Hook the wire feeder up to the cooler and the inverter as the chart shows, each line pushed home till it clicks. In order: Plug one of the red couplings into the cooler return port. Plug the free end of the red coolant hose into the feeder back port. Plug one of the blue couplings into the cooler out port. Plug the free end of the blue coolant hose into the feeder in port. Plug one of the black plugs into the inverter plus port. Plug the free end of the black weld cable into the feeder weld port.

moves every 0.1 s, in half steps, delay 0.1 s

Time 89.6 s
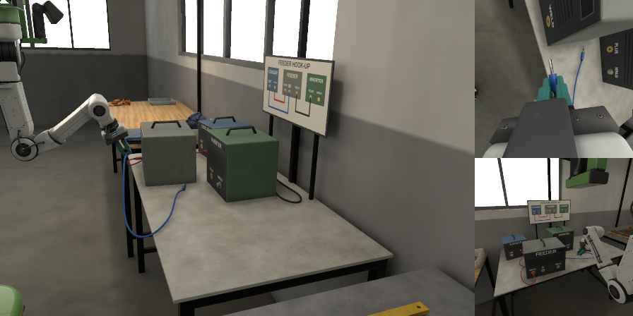C518 R386620629534589532587458525015e292610608

B501512500
B501517500
B501523500
B502529500
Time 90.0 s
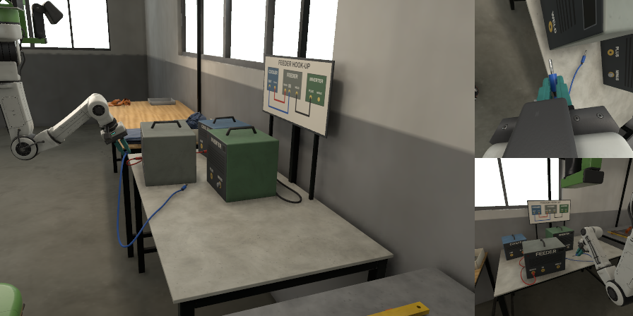C518 R384620633534589532587458525015e290610613

B502535500
B502540499
B502544499
B502549500
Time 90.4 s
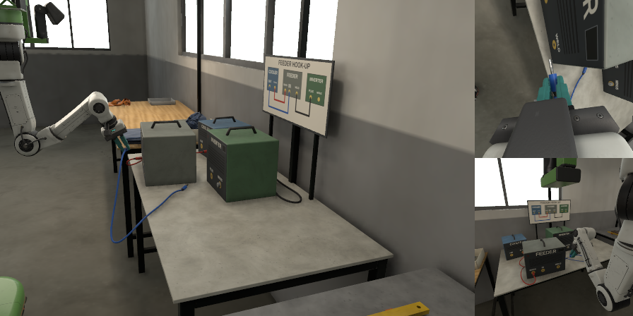C518 R379620648534589532587458525015e285610627

B503553500
B503555500
B502557500
B502560499
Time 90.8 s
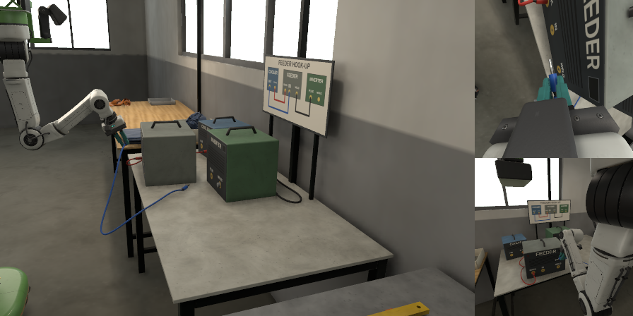C518 R372620670534589532587458525015e278610649

B502561499
B502560500
B502560500
B503559500
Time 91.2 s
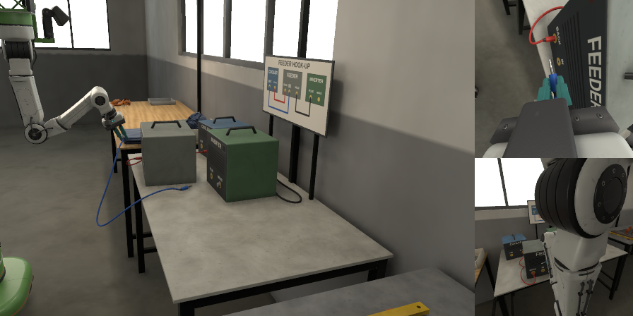C518 R363620695534589532587458525015e269610675

B503557500
B502554499
B502551499
B502548500
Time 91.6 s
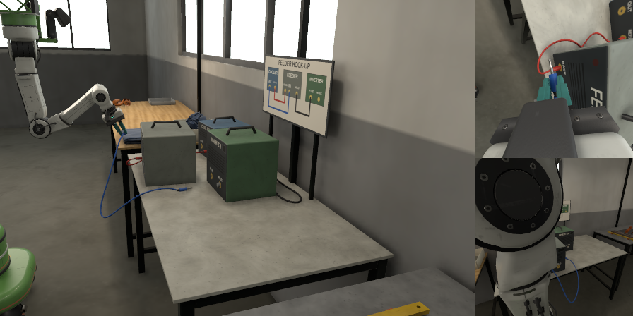C518 R356620719534589532587458525015e262610699

B501544500
B501539500
B502534500
B501528500
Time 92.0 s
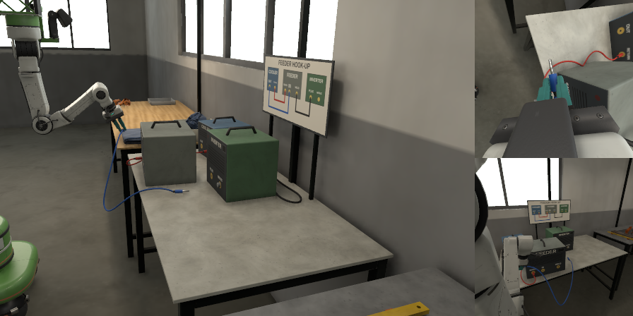C518 R349620738534589532587458525015e255610718

B501522500
B501516500
B500510500
hold
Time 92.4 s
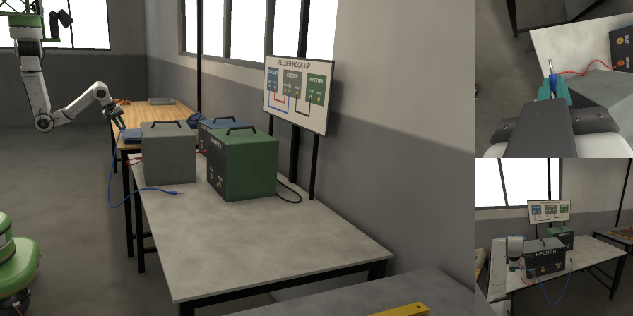C518 R346620748534589532587458525015e252610727

B504501500
B510502500
B516504500
B522506500
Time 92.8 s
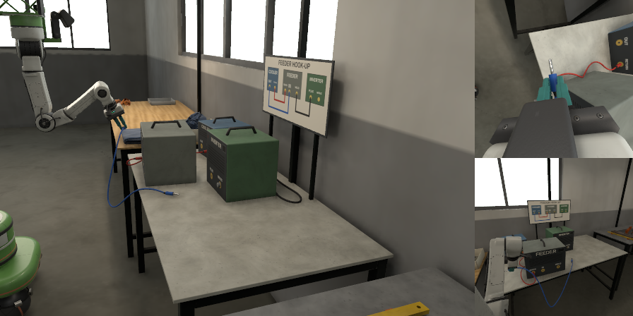C518 R348620750534589532587458525015e254610730

B527507500
R500500500 B531508500
B535509500
B537510501
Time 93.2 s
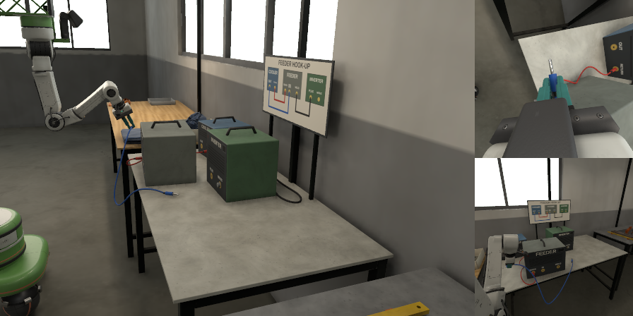C518 R357620757534589532587458525015e263610737

B538510501
B537510500
B536510500
B533509500
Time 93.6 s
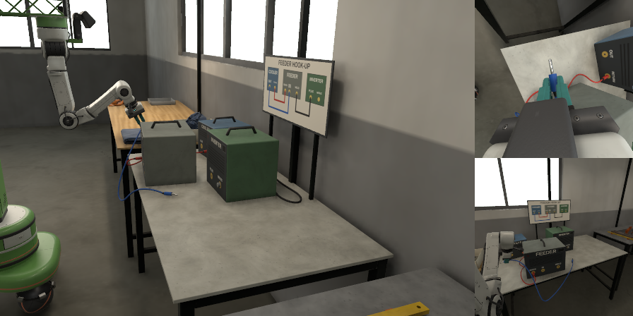C518 R372620767534589532587458525015e277610747

B529508500
B525507500
B519505500
B513503501
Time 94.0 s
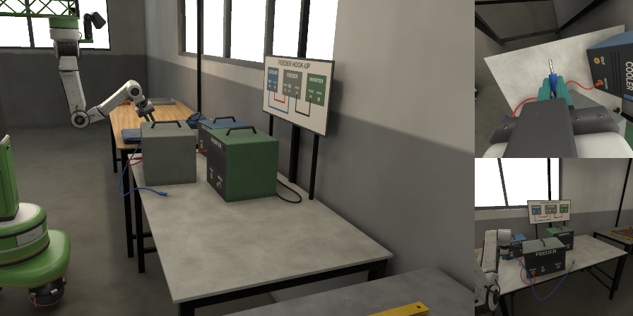C518 R383620775534589532587458525015e288610755

B506502501
hold
hold
hold
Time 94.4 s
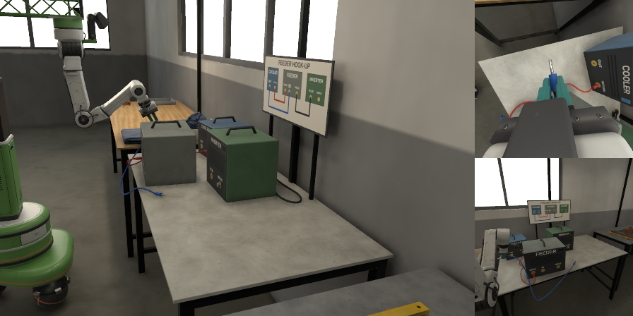C518 R385620778534589532587458525015e291610757

hold
hold
hold
hold
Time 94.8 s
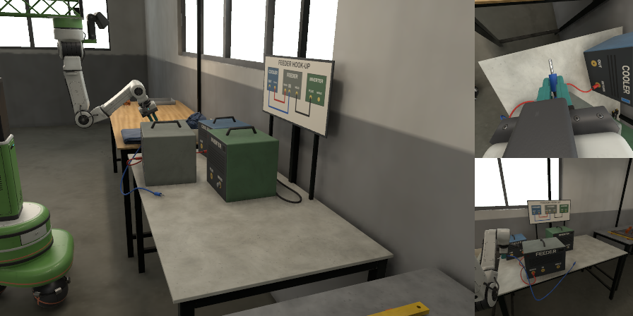C518 R385620777534589532587458525015e291610757

R513498506500506500500
R528496510499514503500
R540496514500524504500
R547496517500530504500
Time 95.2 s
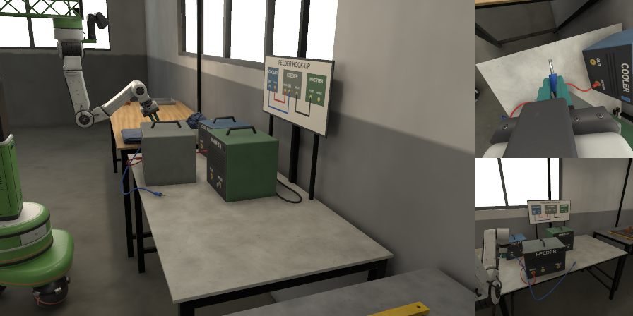C518 R388620778534589530589459521015e294609753

R551498517500532504500
R554500513502532506500e556480473
R550502511503534505500e552482485
R547504510503534505500e547482488
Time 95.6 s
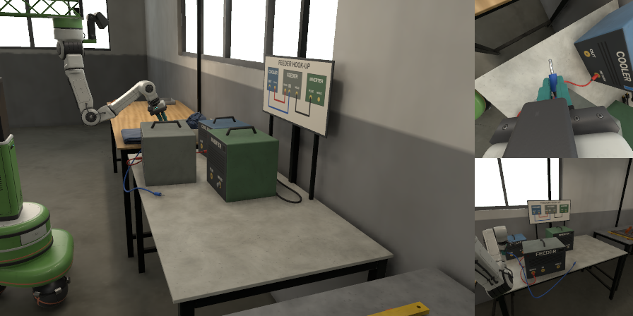C518 R399620782536590522593463499015e306605744

R547506506506534506500e545482492
R543508503507534507500
R540512503507534507500
R539514501508534505500
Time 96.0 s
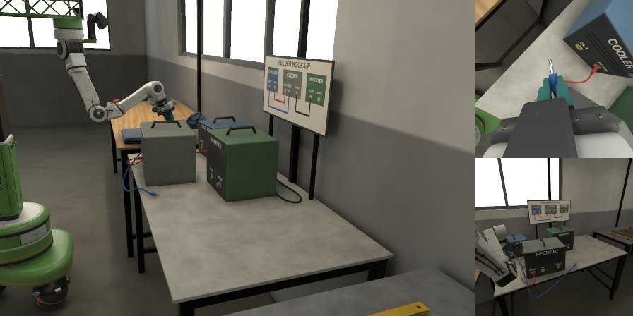C518 R409622783537592516591468474015e316601742

R538518499509534506500
R535520499509532506500
R534524497510532505500e518492512
R533526495512532504500
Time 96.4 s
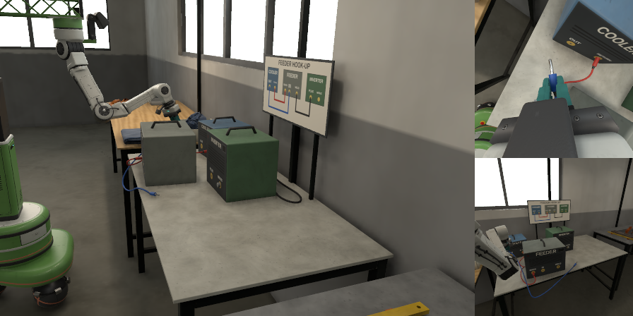C518 R417626783536593513583475450015e323598743

R530532495512532504500
R529536493514532503500
R527544494516532502500e508494495
R527550494517530501500
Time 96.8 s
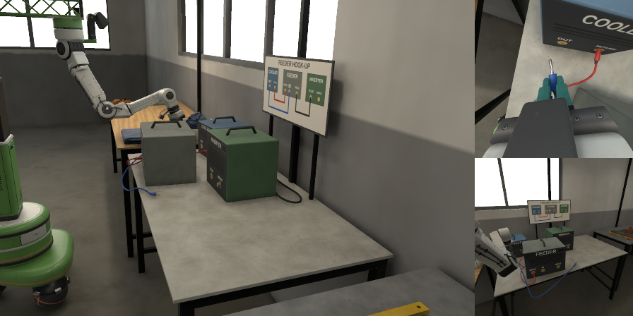C518 R424633782536593513569483429015e326597745

R523562492519528500500
R520570494519526500500
R519566497517520501500
R520556501514514500500e509494496
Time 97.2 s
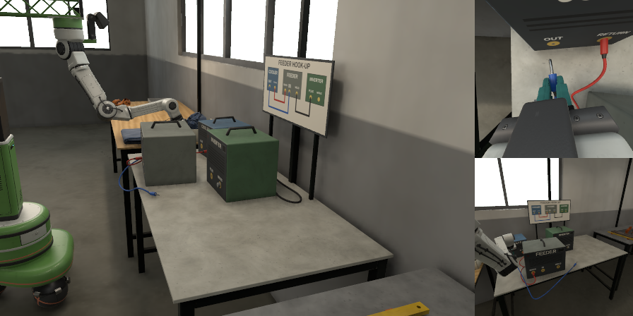C518 R430646781538591517552494415015e326596745

R522536505
R522514508502502499500
R514500507
hold
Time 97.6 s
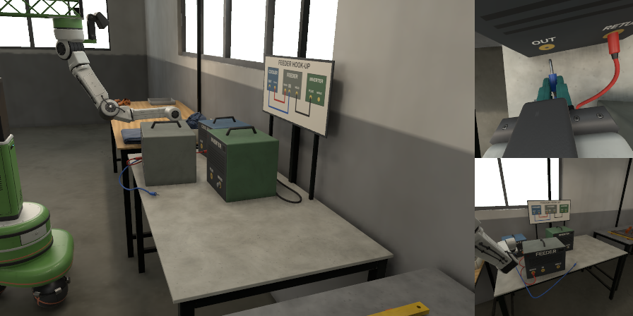C518 R434654782539590521546500411015e330594745

R498500501
hold
hold
hold
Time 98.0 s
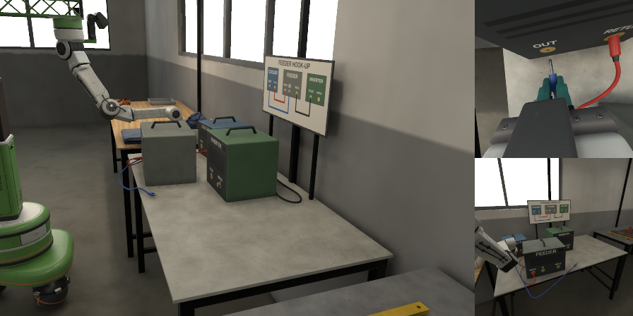C518 R435654782540590521546500411015e331594745

hold
hold
R503498501
R507498503502500499500
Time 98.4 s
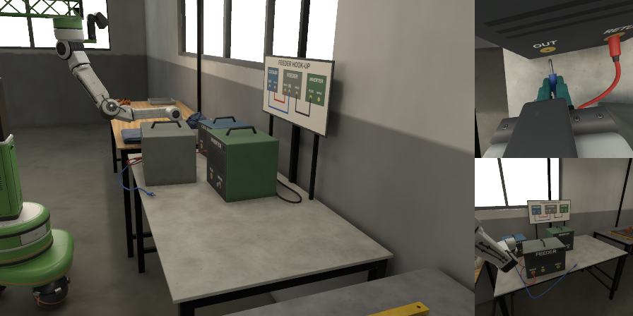C518 R435654782540590521546500411015e331594745

R509498503
R510498505501500497500
R510498505
R509498506
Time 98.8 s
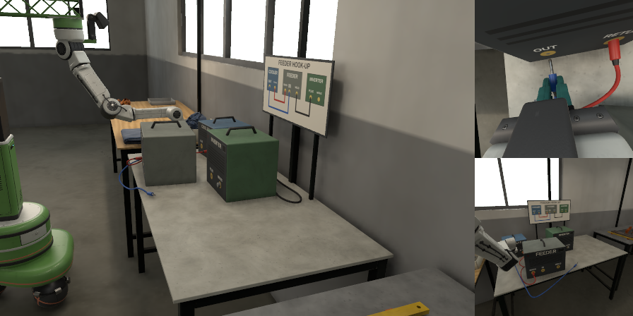C518 R437654783540589521547500411015e332593745

R510498505
R510500505
R510500505
R509498506
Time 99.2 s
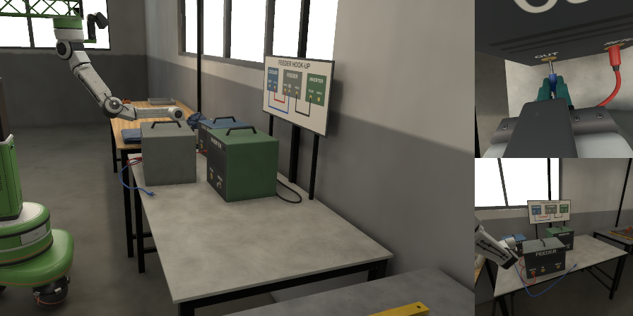C518 R439654784541589521547500411015e334591746

R513498506
R510500505
R509500503
R510500505
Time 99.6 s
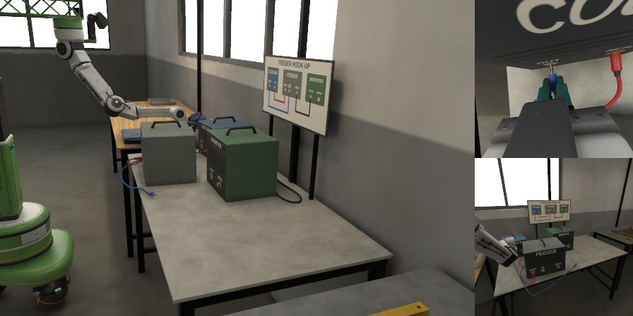C518 R441654786541589521547500412015e337590747

R513502506
R513502506
R512502504
R513502506
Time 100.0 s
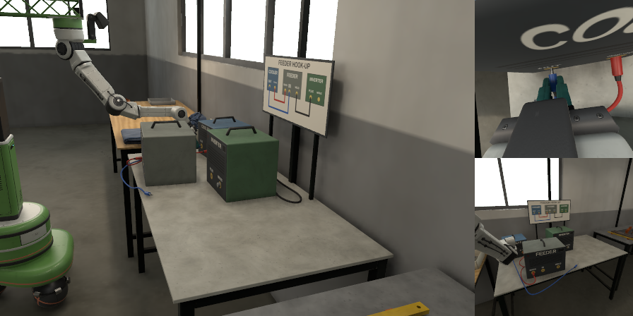C518 R443654787540589522547500412015e339588748

R517500508
R520500509e522480505
R519500507
hold
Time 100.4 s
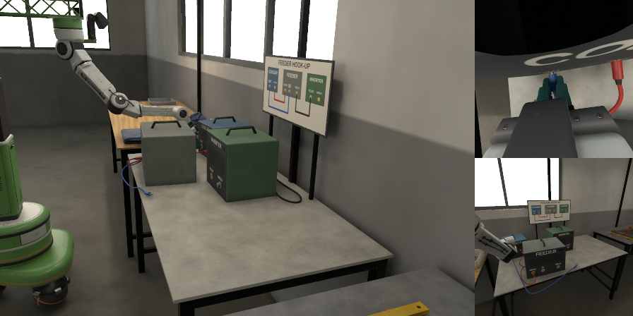C518 R444654788540589521547500412015e341586749

R509500503
hold
hold
R502500499
R497500495
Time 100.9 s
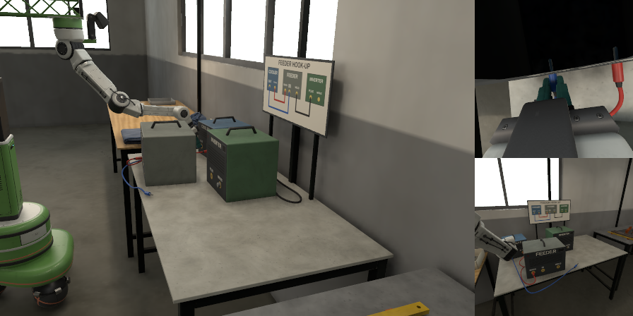C518 R445654788540589521547500412015e342585749

R494500494
hold
R495498496
hold
R500498500500500500500
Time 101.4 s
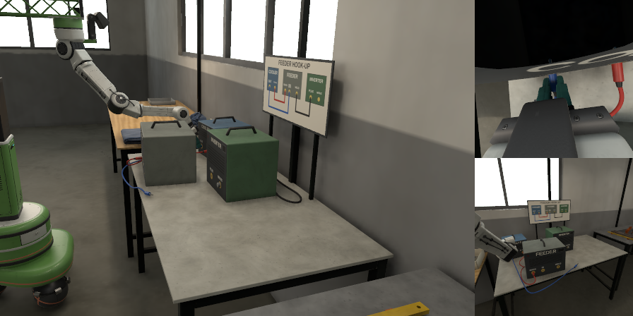C518 R445654788541589522547500412015e341586748

hold
hold
hold
R500498500
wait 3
R500498500500500500515
R500498500500500500512
hold
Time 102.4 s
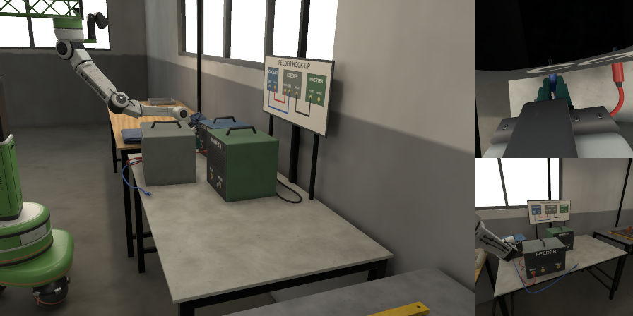C518 R445654788541589522547500412015e342585748

hold
hold
hold
hold
